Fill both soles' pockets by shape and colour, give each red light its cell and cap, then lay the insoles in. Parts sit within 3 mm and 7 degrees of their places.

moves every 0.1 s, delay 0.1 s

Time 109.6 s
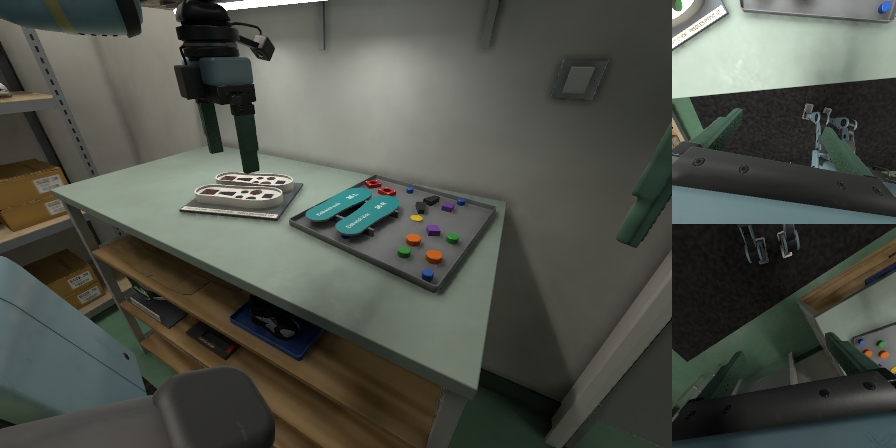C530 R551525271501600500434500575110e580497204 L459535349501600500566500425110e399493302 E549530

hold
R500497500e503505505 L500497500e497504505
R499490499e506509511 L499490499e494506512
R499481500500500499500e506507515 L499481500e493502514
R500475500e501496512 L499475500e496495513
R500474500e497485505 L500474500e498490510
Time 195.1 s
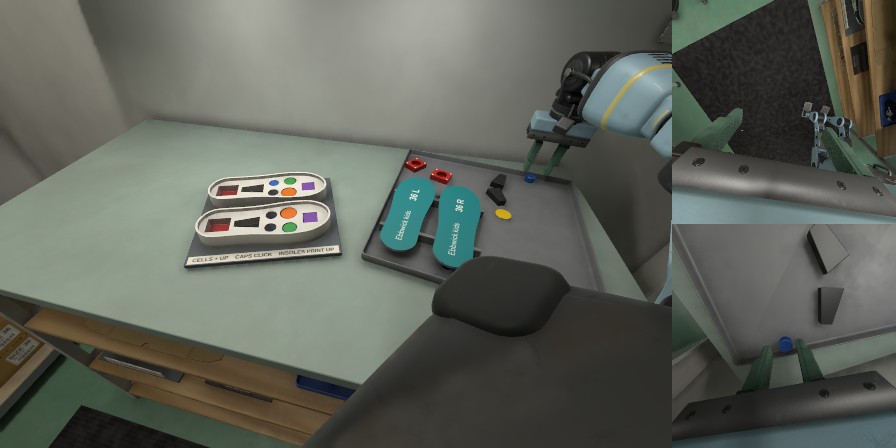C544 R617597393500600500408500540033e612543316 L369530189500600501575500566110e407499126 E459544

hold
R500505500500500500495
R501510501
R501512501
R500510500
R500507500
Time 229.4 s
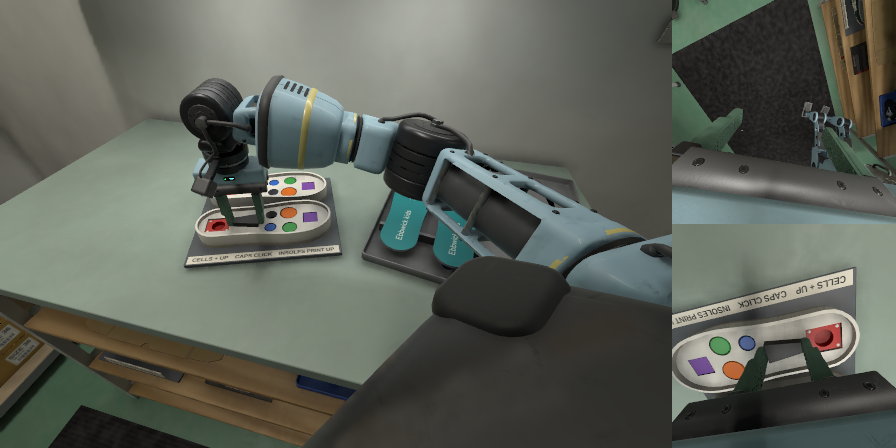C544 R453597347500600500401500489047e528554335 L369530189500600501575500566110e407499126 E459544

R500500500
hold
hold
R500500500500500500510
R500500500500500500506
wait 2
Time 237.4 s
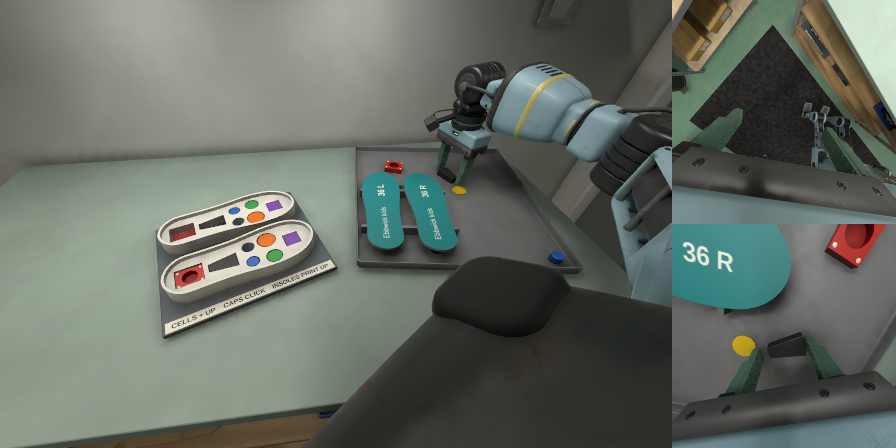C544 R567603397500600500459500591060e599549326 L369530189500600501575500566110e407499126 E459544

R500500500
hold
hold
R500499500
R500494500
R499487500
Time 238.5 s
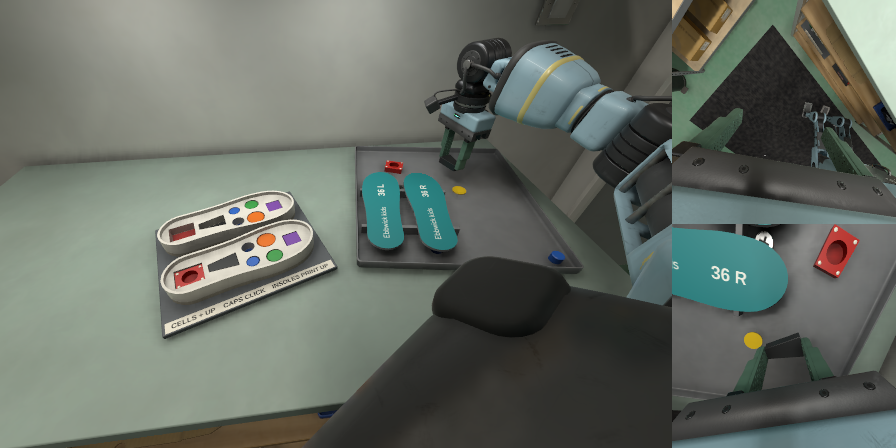C544 R563590395500600501464499593047e598546327 L369529189500600501575500566110e407499126 E459544

R455494483499515500500
R451499481500516500500
R449500481500517500500
R448500481500518500500
R449500481500517500500
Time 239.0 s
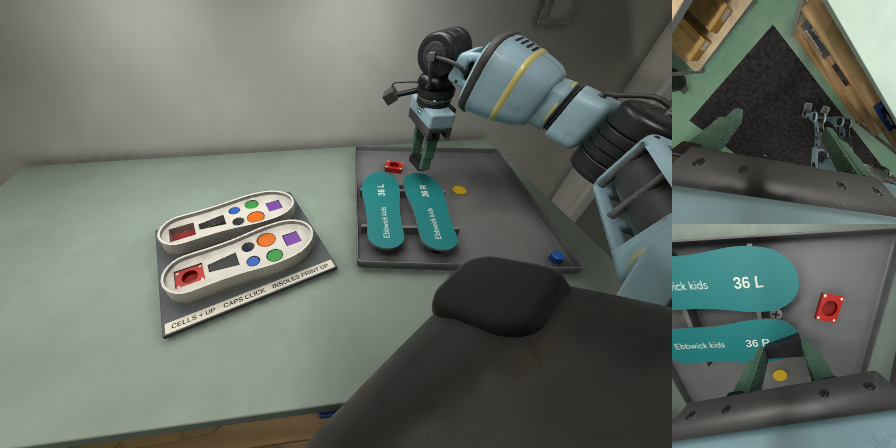C544 R538587385500600500492500600047e590548331 L369529189500600501575500566110e407499126 E459544

R449500481500517500500
R449500481499518500500
R448500481500518501500e468501511
R449500481500517501500
R449500480500517500500
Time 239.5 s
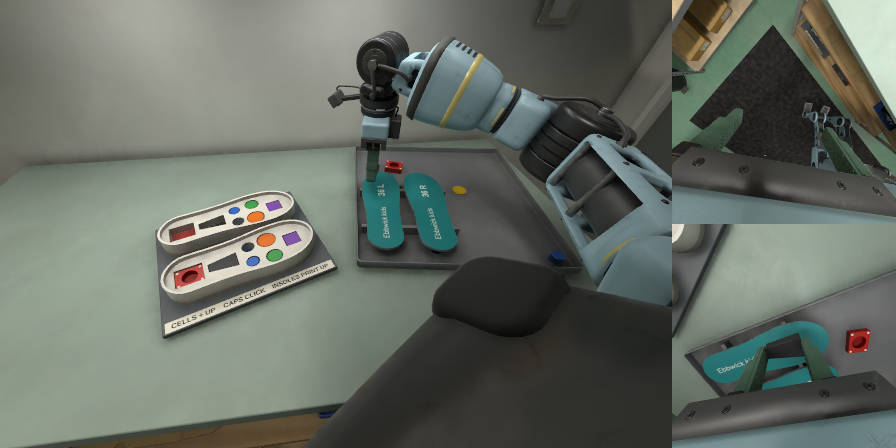C544 R510587375500600500524500597047e574549337 L369530189500600501575500566110e407499126 E459544

R449500480500517500500
R449500481500517500500
R449500481500518500500
R448500481500518500500
R448500481500517500500
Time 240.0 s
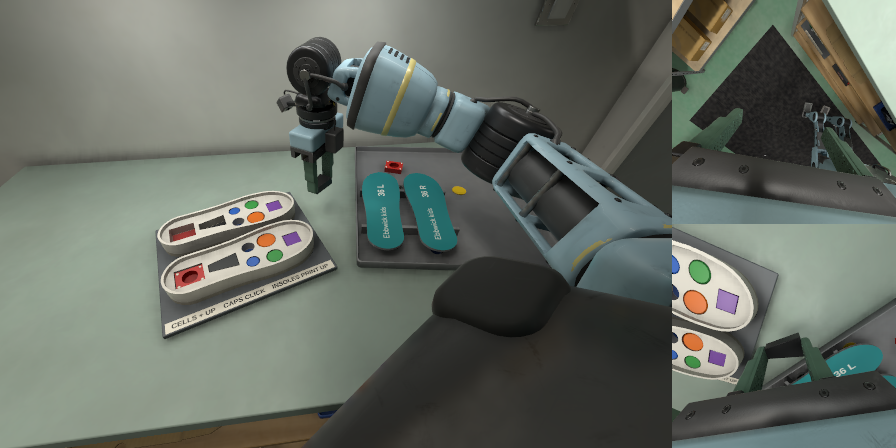C544 R483587364500600500554500584047e551551339 L369530189500600501575500566110e407499126 E459544

R449500481500517500500
R449499481501517500500
R449499481501517501500
R450500481500517501500
R455501484500515500500
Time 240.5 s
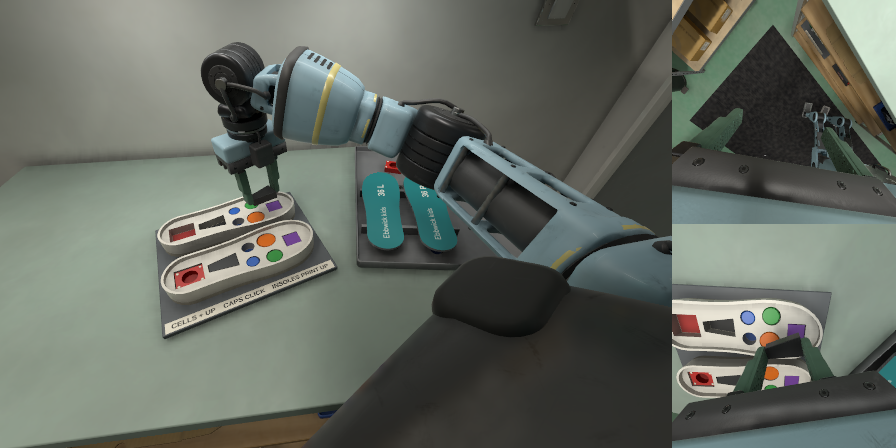C544 R455587353500600500577500563047e526550334 L369530189500600501575500566110e407499126 E459544

R461500486501513500500
R469499489501510500500
R478500492500507500500
R487501495500505501500
R494503498
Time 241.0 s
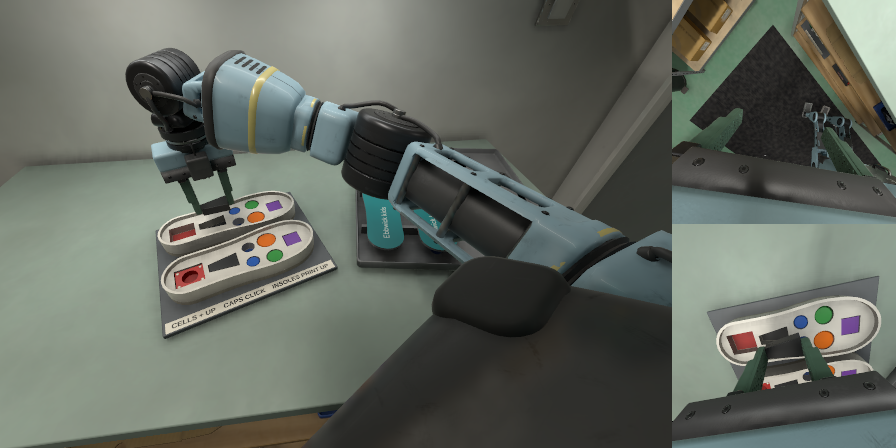C544 R438587347500600500588500547047e511548328 L369530189500600501575500566110e407499126 E459544

R498506499
R500509500
R500506500
hold
R500500500
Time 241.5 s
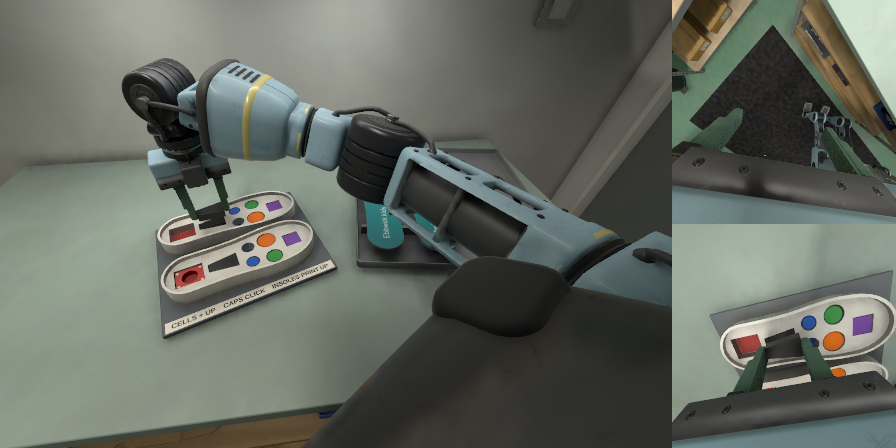C544 R437590346499600501589501546047e511549327 L369530189500600501575500566110e407499126 E459544

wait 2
R500501500
R499503500500500499500
R498505499
R498505499
R498505500
R498505500
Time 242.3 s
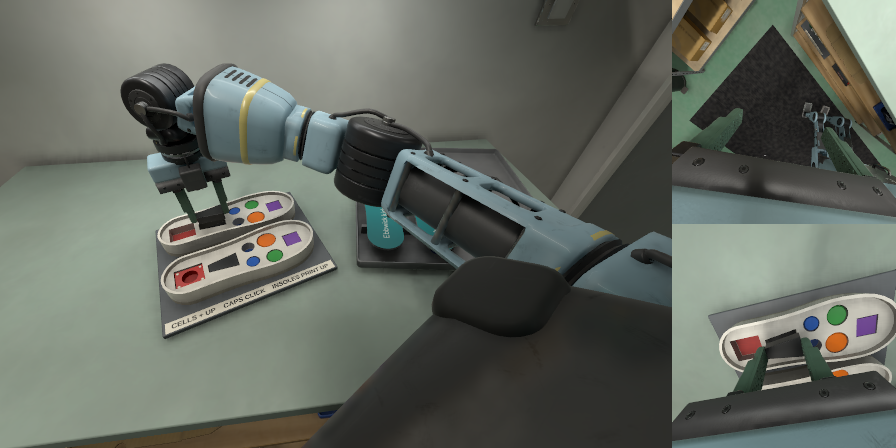C544 R436592346500600500589500546047e510550327 L369530189500600501575500566110e407499126 E459544

R499505499
R500505500
R500505500
R500505500
R500505500
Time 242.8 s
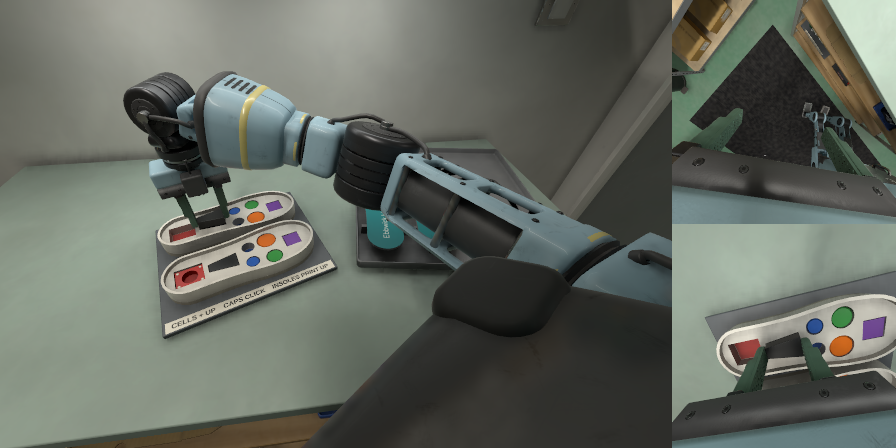C544 R436595346500600500589500546047e510552327 L369530189500600501575500566110e407499126 E459544

R500505500
R500504500
hold
hold
R500500500499500500510
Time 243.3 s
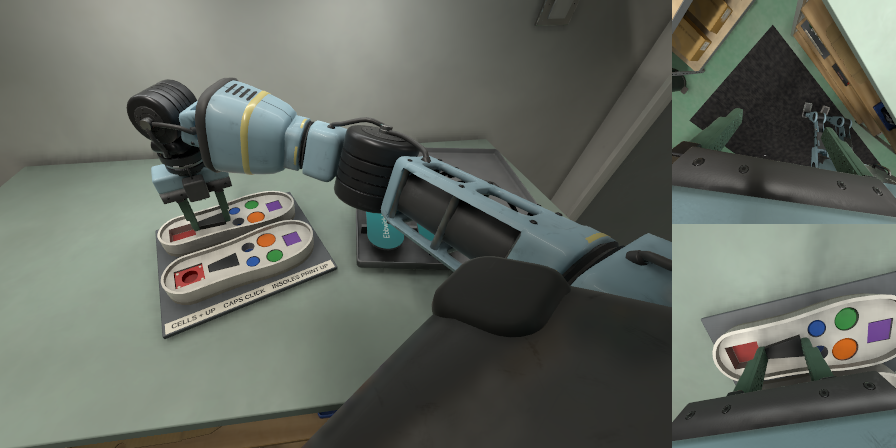C544 R436596346500600501589500546047e510552327 L369530189500600501575500566110e407499126 E459544

R500500500499500500506
R500499500500500500500
R500495500
R501489500500500500476
R505485499500501500500
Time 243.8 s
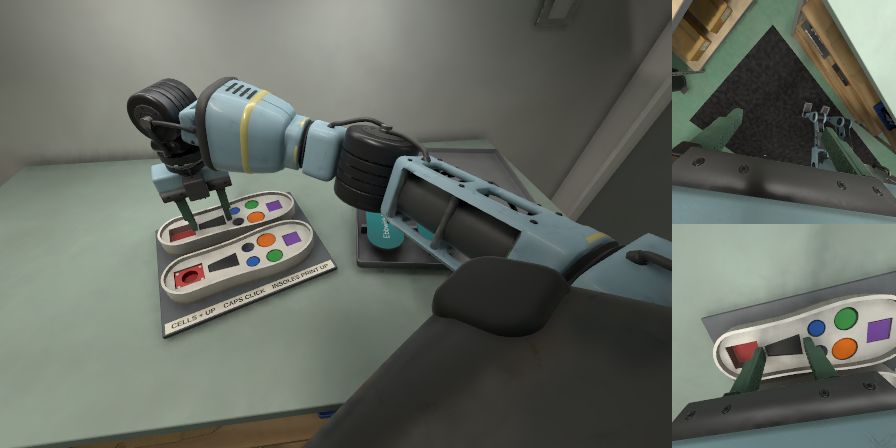C544 R436595346500600500589500546046e510551327 L369530189500600501575500566110e407499126 E459544

R512485499
R523491498500502500500
R534497497500503500500
R544500496500504500500e548500520
R551500494499505500500e554497519
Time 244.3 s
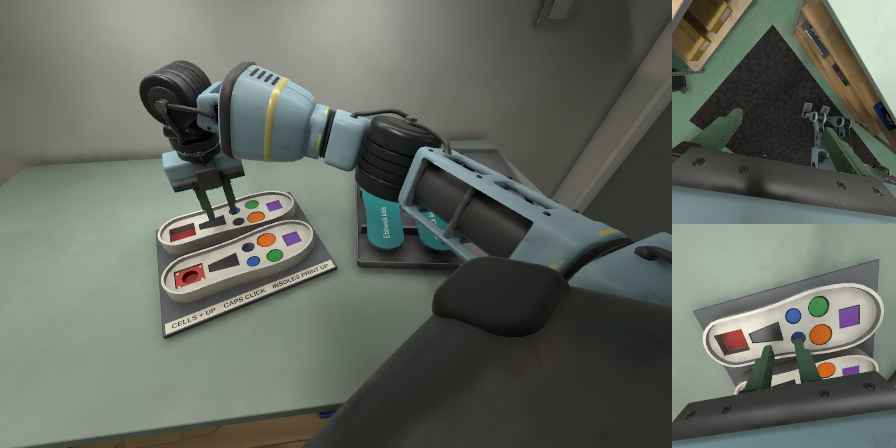C544 R448590345500600501591500543029e526551334 L369530189500600501575499566110e407499126 E459544

R555500493499505499500
R556501493499505499500
R555500494499505500500
R555500494499505500500
R555500494500505499500
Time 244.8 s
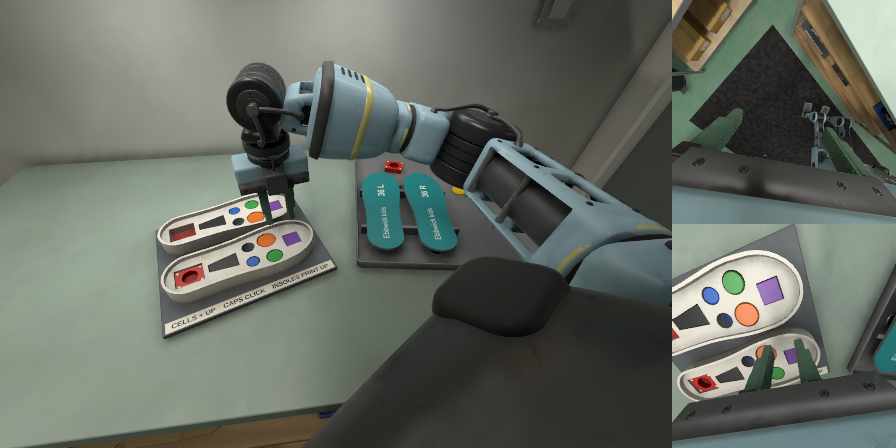C544 R477590342499600500594501534029e556553339 L369530189500600501575499566110e407499126 E459544

R555500494500505499500
R555500494499505499500
R555500494499506500500
R555500494499506500500
R555500494499505500500
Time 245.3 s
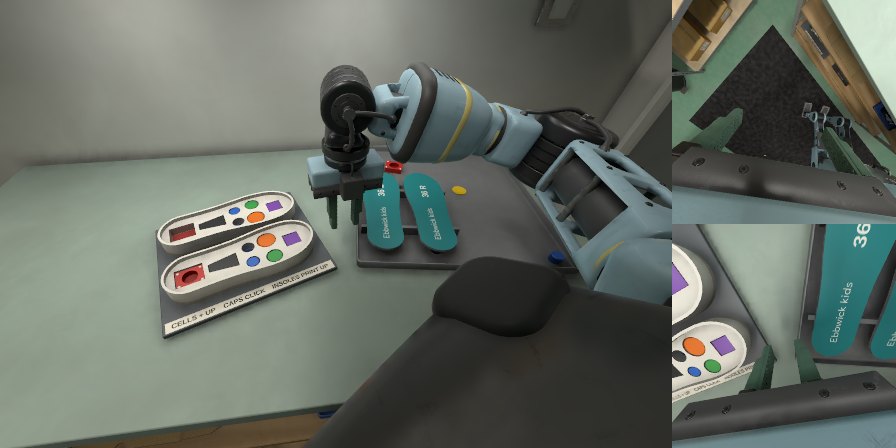C544 R506590339499600501597500524029e585551333 L369530189500600501575499566110e407499126 E459544

R554500494500505500500
R554500494500505499500
R554500494499505499500
R555500494499505500500
R555499494500505500500
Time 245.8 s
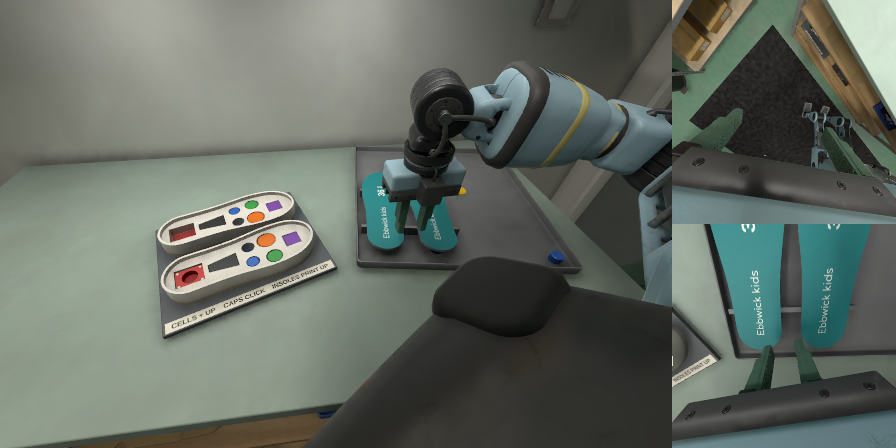C544 R535590336500600500599500515029e613542315 L369530189500600501575499566110e407499126 E459544

R555499494500505500500
R554500494500505500500e534481448
R554500494500505500500e527483448
R554500494500505500500e522485448
R555500495500505500500e518487449
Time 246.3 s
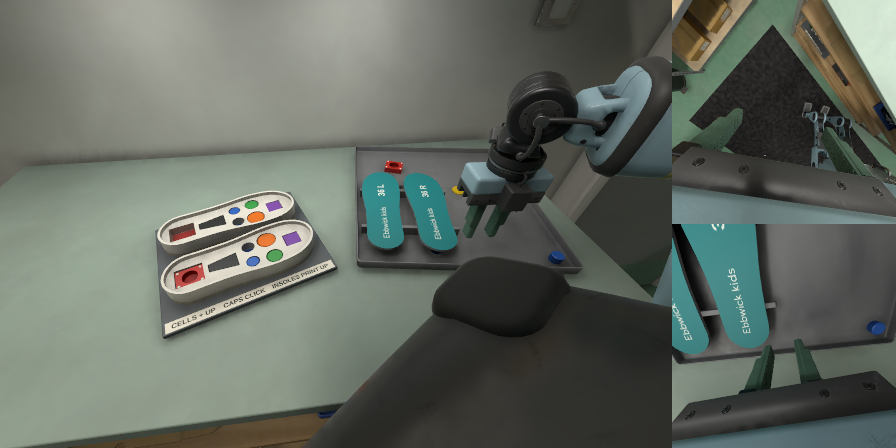C544 R565590333500600500600500506029e631531287 L369529189500600501575499566110e407499126 E459544

R553500495500505500500e514491452
R550500495500505500500e509493458
R544500495500504499500e506495465
R537501496500504499500e503497474
R527507497
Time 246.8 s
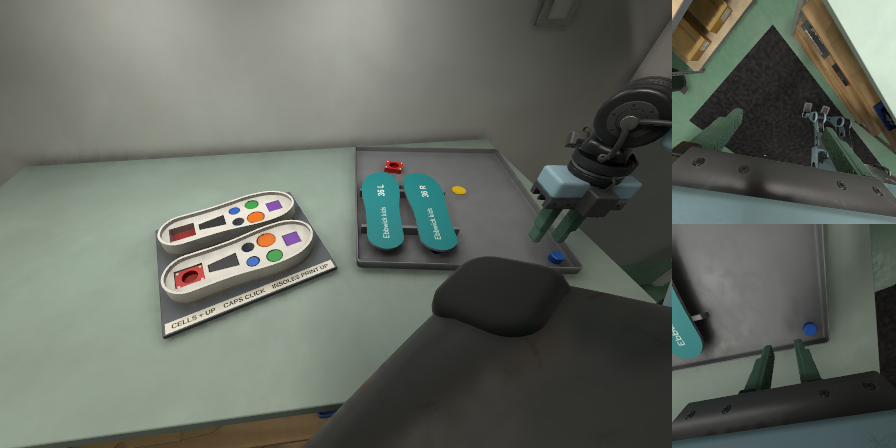C544 R591590331500600500600500498029e635528266 L369530189500600501575499566110e407499126 E459544

R519513498500502500500
R510515499
R504513500
hold
R500502500
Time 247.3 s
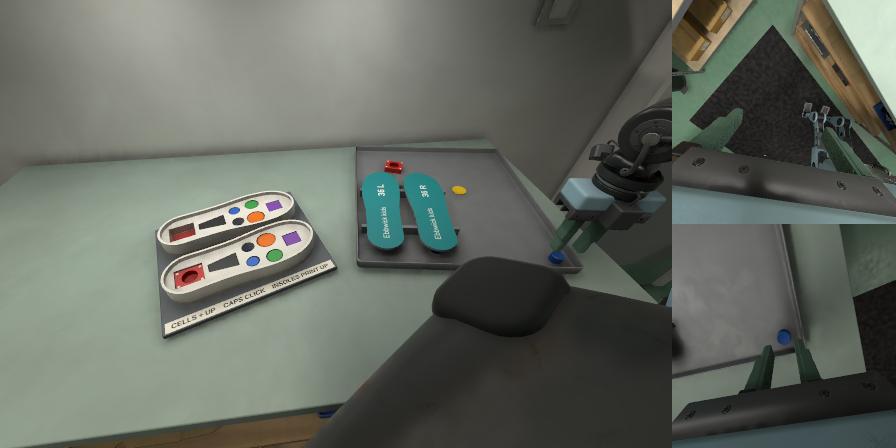C544 R599596330500600500600500495029e636528263 L369529189500600501575500566110e407499126 E459544

hold
hold
hold
R499505502
R499510503
R500512503
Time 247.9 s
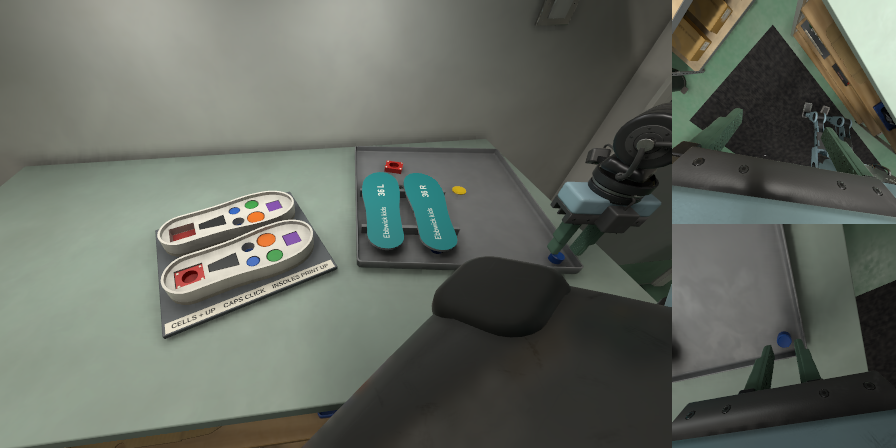C544 R598598331500600500600500495029e636528264 L369529189500600501575500566110e407499126 E459544

R501510502
R500507500
R500504500
R500502500
hold
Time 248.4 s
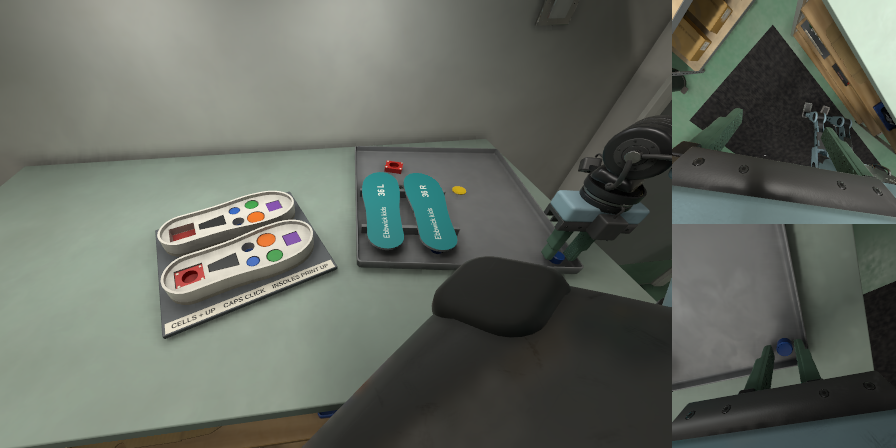C544 R599602331500600500600500495029e636529265 L369529189500600501575500566110e407499126 E459544

hold
R500500500500500500486
hold
hold
hold
R500499500e501504499
